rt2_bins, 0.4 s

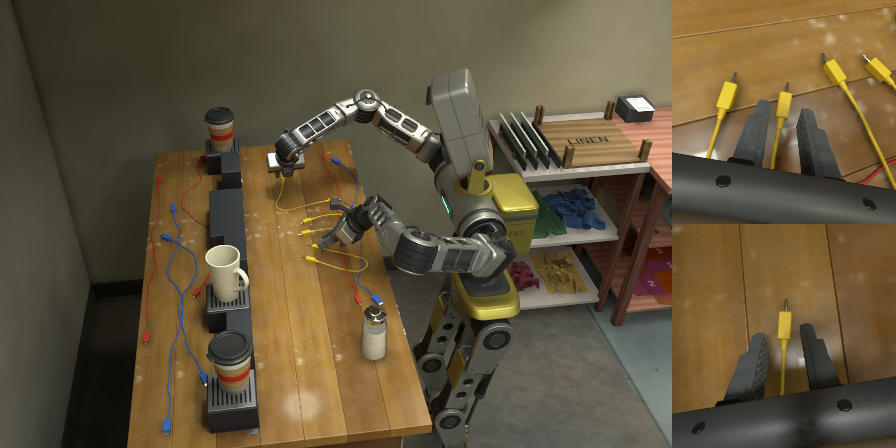R 532 -359 1134, 5 -57 -82, -100 -8 0, 29. L 450 -4 1136, 63 -33 -71, -46 -89 0, 25. Base. Camera 642 1544 2411, -11 -78 -61, -99 14 0

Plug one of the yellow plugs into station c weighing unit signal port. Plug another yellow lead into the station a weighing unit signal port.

0 129 118 113 128 128 127 187 138 123 112 128 128 128 196 128 128 128
